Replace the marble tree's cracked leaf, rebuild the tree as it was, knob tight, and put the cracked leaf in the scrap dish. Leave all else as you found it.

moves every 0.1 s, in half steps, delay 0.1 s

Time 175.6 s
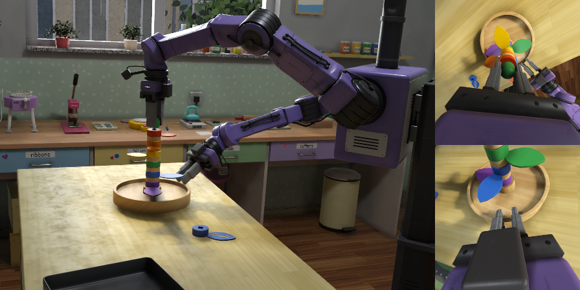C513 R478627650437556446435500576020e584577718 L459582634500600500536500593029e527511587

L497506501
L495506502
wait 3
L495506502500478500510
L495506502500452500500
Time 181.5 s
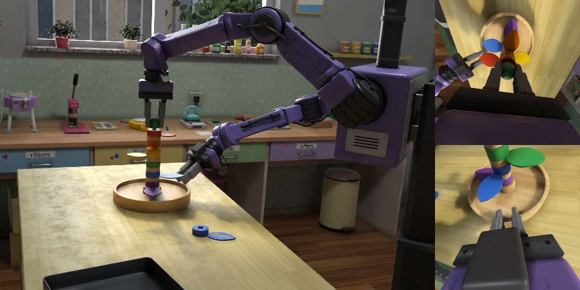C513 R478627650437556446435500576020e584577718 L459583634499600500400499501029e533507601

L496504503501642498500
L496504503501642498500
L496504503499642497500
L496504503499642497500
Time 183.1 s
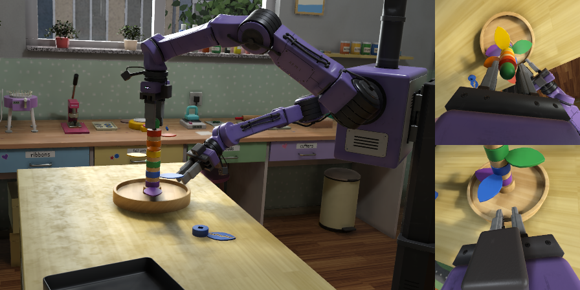C513 R478627650437556446435500576020e584577718 L459583634500600500527500596040e527511589

L497506501500388500500
L497506501500368500500
L496504500500360500500
L496504500500358500500
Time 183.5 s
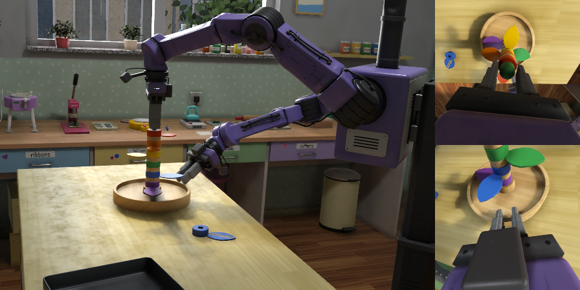C513 R478627650437556446435500576020e584577718 L459583634500600500461500592040e529509593

L496504500498360499500
L497506501498360499500
L496504500500360500500
L496506500500358500500
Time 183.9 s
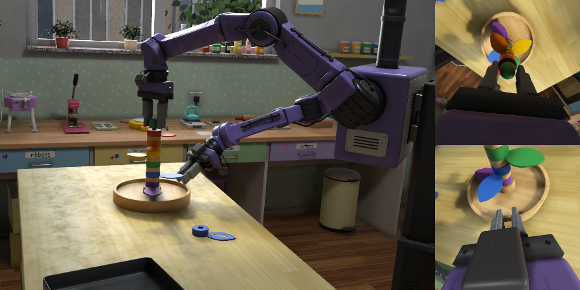C513 R478627650437556446435500576020e584577718 L459583634500600500407500537040e532508599

L496504500500358500500
L497504501501358498500
L495504502501358498500
L496506500500358500500e514504536
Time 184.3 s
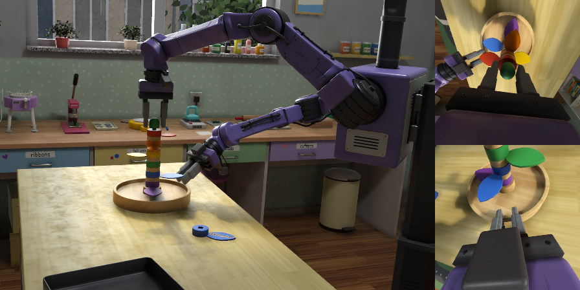C513 R478627650437556446435500576020e584577718 L459583634500600500409500458040e534507604

L496506500500358500500
L497506501500360500500
L497504501500360500500
L497504501501360498500
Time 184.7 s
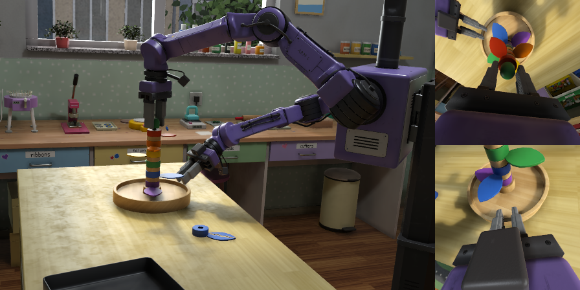C513 R478627650437556446435500576020e584577718 L459583634499600500466500406040e536508609

L496506500501358498500
L496506500501358498500
L495506502500358500500
L496504500500358500500e509510527
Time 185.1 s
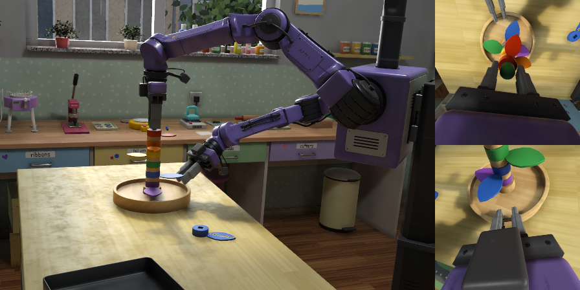C513 R478627650437556446435500576020e584577718 L459583634500600500544500410040e538510612

L497504501498358499500
L497504501500358500500
L495504502500358500500
L496506500500360500500
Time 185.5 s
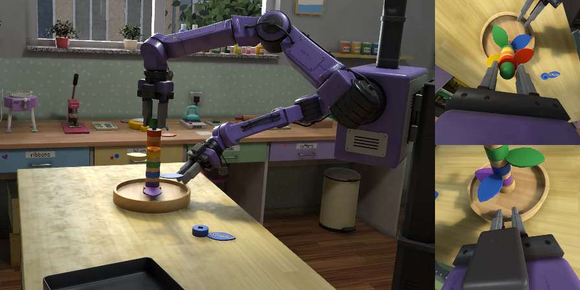C513 R478627650437556446435500576020e584577718 L459583634499600500595500470040e539511616

L496506500501362498500
L496506500500382500500
L497506501500406500500
L497504501500442500500e505506512
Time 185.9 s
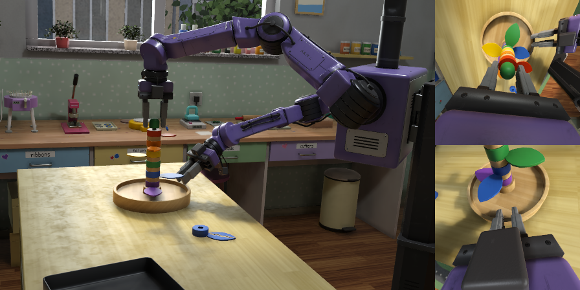C513 R478627650437556446435500576020e584577718 L459583634500600500593500538040e539512618

L497506501500474500497
L496504500500512500497
L496506500500546500497
L496506500500584500500
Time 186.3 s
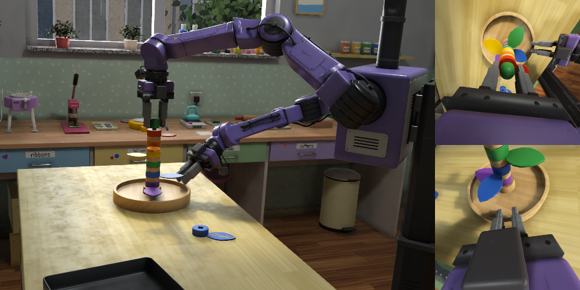C513 R478627650437556446435500576020e584577718 L459583634500600500591500541034e540513619

L496506500500612500497
L496504500500632500500
L497504501500638500497
L497504501498642499500e494492486
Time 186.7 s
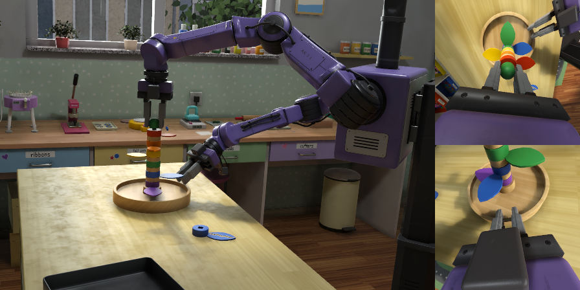C513 R478627650437556446435500576020e584577718 L459583634499600500597501475030e539511616

L496504503498642499497
L496504503498642499500
L497504501501642498497
L497504501501642498497
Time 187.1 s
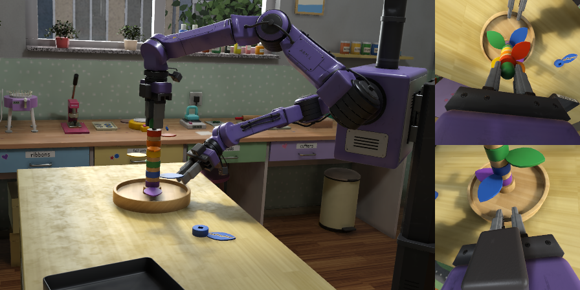C513 R478627650437556446435500576020e584577718 L459583634499600500550500413029e538510613

L497504501501642498497e493492479
L497504501500642500497
L497504501500642500497
L497504501500642500497
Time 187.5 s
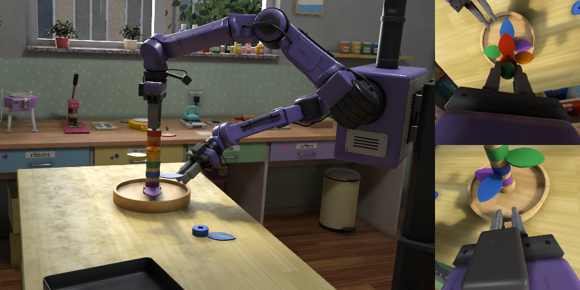C513 R478627650437556446435500576020e584577718 L459583634500600500472500404029e537509610

L497504501498642499497
L497504501498640499497
L497504501500640500497
L497504501500642500500
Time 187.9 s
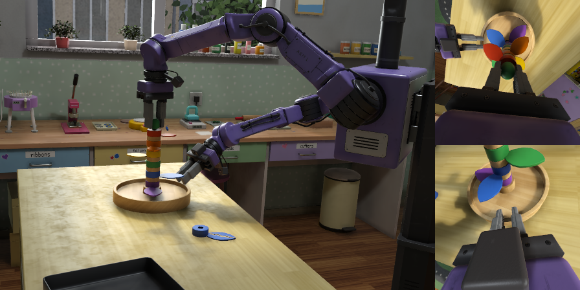C513 R478627650437556446435500576020e584577718 L459583634500600500412500453029e534508605

L497504501500642500500
L497504501500642500497
L497504501500642500497e489498472
L497504501500642500497
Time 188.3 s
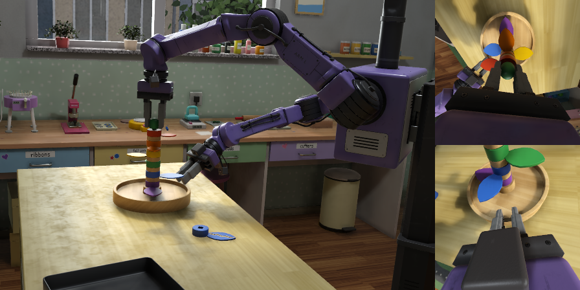C513 R478627650437556446435500576020e584577718 L459583634500600500405500531029e532508599

L497504501500642500497
L496504500500640500500
L496504500500640500497
L496504500500642500500
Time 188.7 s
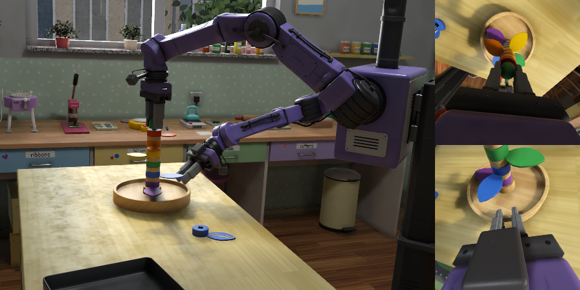C513 R478627650437556446435500576020e584577718 L459583634500600500455500590029e530509594

L496504500500638500497
L496504500501620498500
L495504502501594498497
L495504502500558500497
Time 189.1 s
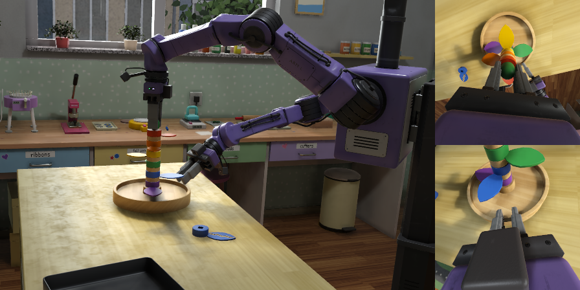C513 R478627650437556446435500576020e584577718 L459583634500600500524500597029e527511589

L496504503500526500510
L496504503500488500500
L497504501501456498500
L497506501500420500500
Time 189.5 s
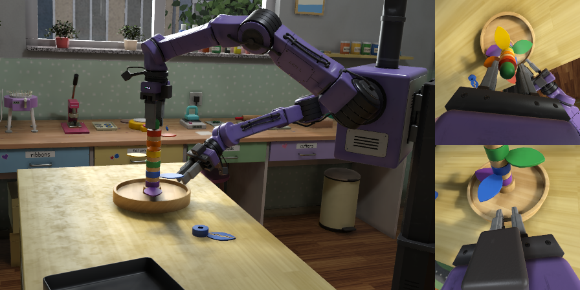C513 R478627650437556446435500576020e584577718 L459583634500600500528500596039e527511589

L496506500500394500500
L497506501500376500500
L496504500500368500500
L496504500500366500500
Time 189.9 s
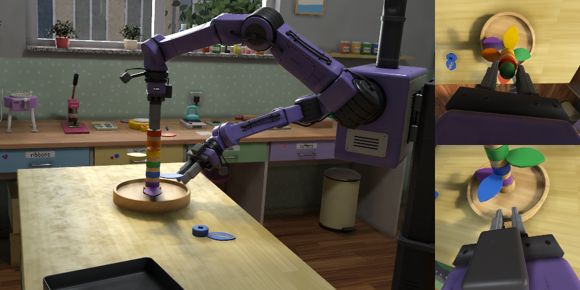C513 R478627650437556446435500576020e584577718 L459583634500600500465500594039e529509593

L496504500500366500500
L496506500500366500500
L496506500500366500500e517496537
L496506503501366498500
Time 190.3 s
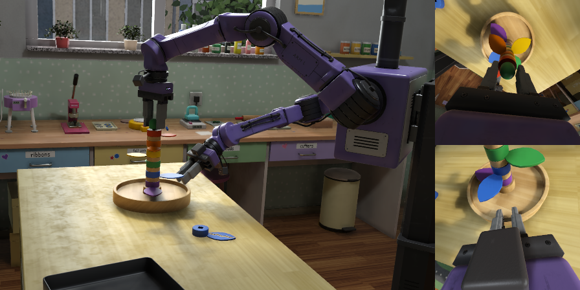C513 R478627650437556446435500576020e584577718 L459583634499600500410500544039e532508598

L496504503501368498500
L497504501501368498500
L496504500498370499500
L496506500498386499500
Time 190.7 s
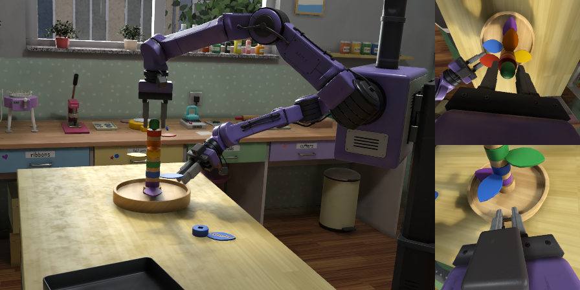C513 R478627650437556446435500576020e584577718 L459583634500600500404500471039e534508604

L496504500500410500500
L496506500500446500500
hold
hold
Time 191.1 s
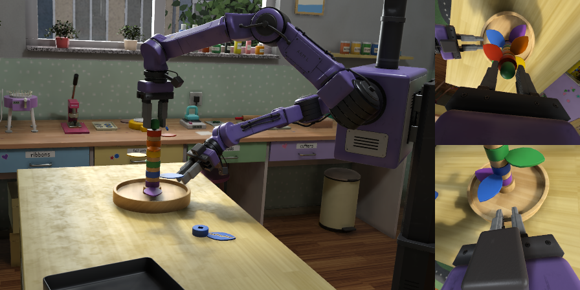C513 R478627650437556446435500576020e584577718 L459583634500600500423500436039e535508606

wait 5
L496506500
hold
hold
hold
L497506501500502500497
L497506501500522500497
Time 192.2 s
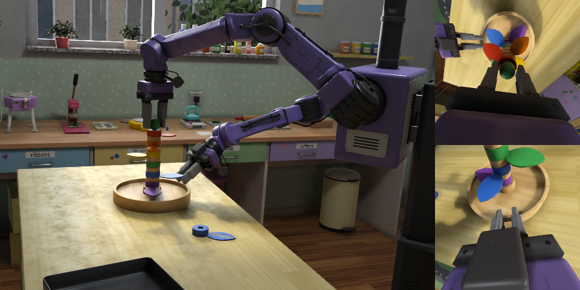C513 R478627650437556446435500576020e584577718 L459583634500600500424500436039e535508606

L497506501500548500497
L496504500500584500500
L496504500500614500497e490496479
L496504500500634500500
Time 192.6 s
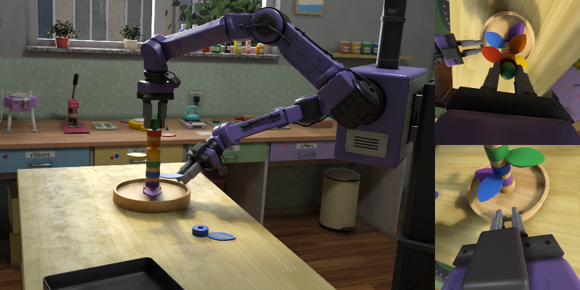C513 R478627650437556446435500576020e584577718 L459584634499600500408500460030e534508604

L496504500498642499497
L496506500498644499500
L496506500498646499497
L496506500501646498497
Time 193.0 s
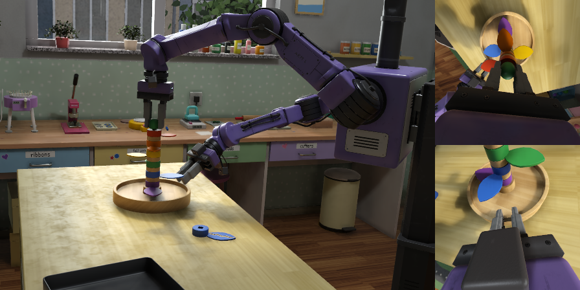C513 R478627650437556446435500576020e584577718 L459584634500600500407500538030e532508599

L496506500501642498497
L496506500501622498497
L496506500500596500497
L496504500500560500497
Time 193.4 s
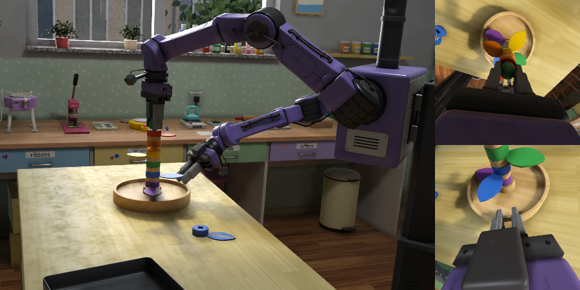C513 R478627650437556446435500576020e584577718 L459584634500600500459500591029e529509593

L495504502500530500497
L495504502500510500497
L495504502500502500497
L495504502500498500497
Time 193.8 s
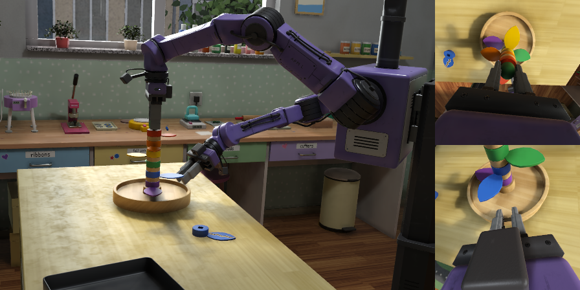C513 R478627650437556446435500576020e584577718 L459584634500600500478500598029e529509592

L495504502500498500497
L495504502500510500493
L496504500500532500500
L496504500500548500493
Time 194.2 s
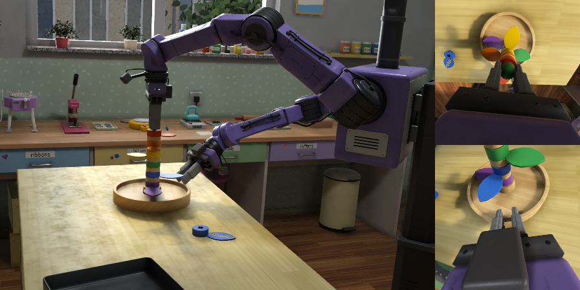C513 R478627650437556446435500576020e584577718 L459584634500600500483500599029e528510592

L496504500500556500500
L495504502500548500500
hold
hold
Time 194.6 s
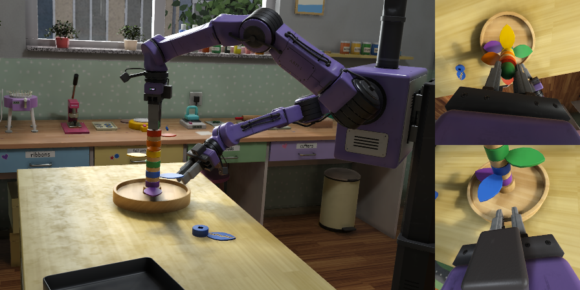C513 R478627650437556446435500576020e584577718 L459584634500600500511500599029e527510590

hold
hold
L495504502500516500506
L495504502500534500500
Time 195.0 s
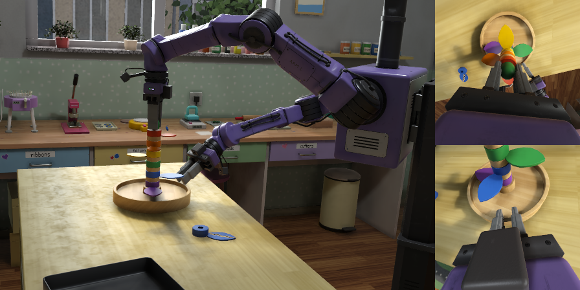C513 R478627650437556446435500576020e584577718 L459584634500600500513500599029e527510590

L495504502500562500500
L495504502500578500500e495506488
L495504502500580500500
L495504502500566500500
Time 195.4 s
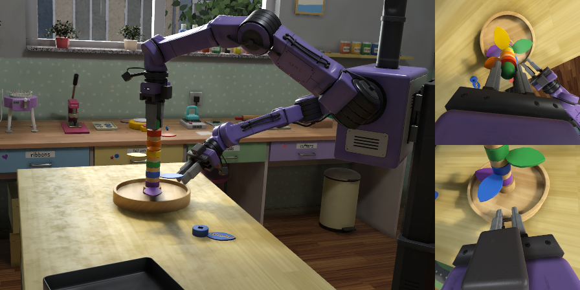C513 R478627650437556446435500576020e584577718 L459584634500600500549500587029e526512588

L495504502500542500500
L495504502500518500510
L495504502500486500500
L497506501500458500500
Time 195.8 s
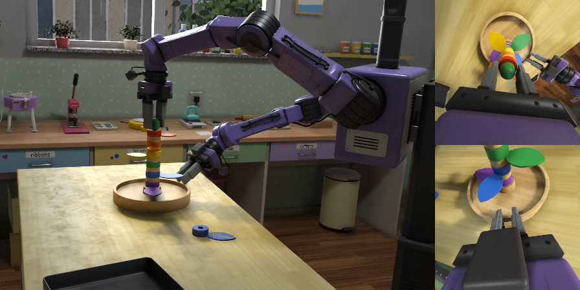C513 R478627650437556446435500576020e584577718 L459584634500600500562500578039e526512587

L497506501500422500500
L497506501500394500500
L496506500500374500500
L496504500500368500500
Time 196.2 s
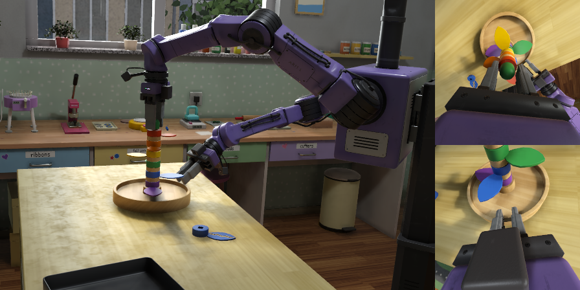C513 R478627650437556446435500576020e584577718 L459584634500600500516500599039e528510590

L496504500501366498500
L497504501501370498500
L496506500501386498500
L496506500498410499500
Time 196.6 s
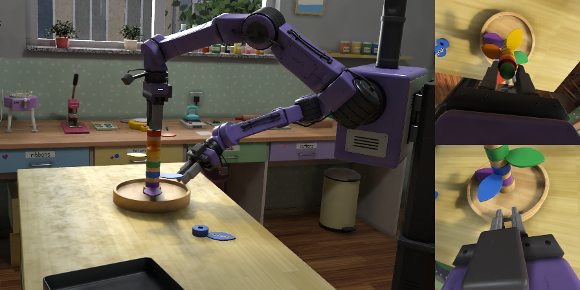C513 R478627650437556446435500576020e584577718 L459584634500600501446499584039e530509595

L495504502498444499500
L496504503498476499497
L497506501500508500497
L498506499500536500497
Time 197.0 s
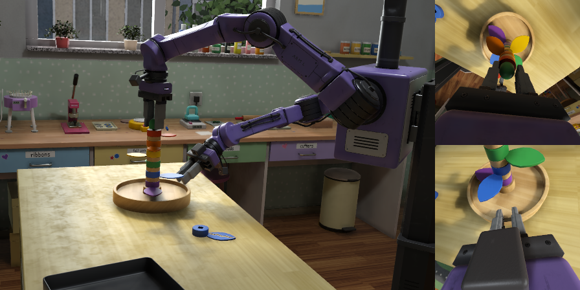C513 R478627650437556446435500576020e584577718 L459584634500600500428500570036e531508597

L496506498500564500500
L496504500500586500497
L495506502500602500500
L495506502500604500497
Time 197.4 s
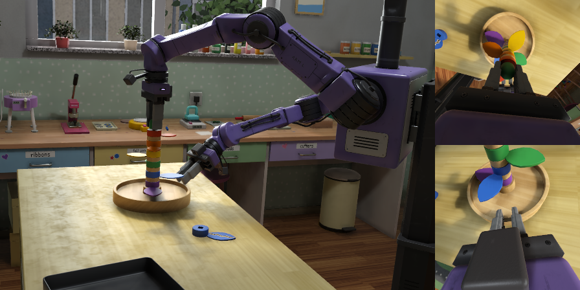C513 R478627650437556446435500576020e584577718 L459584634500600500463500593030e529509593

L496506500500592500500
L496506500500572500497
L496506500501546498500
L496504500500524500497
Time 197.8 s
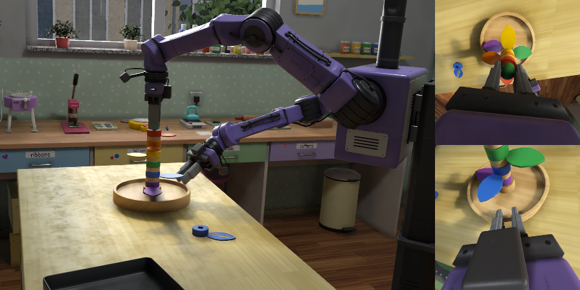C513 R478627650437556446435500576020e584577718 L459584634500600500506500600030e528510590

L497504501501508498497
L497504501500502500497
L497504501500500500497
L497504501500500500497
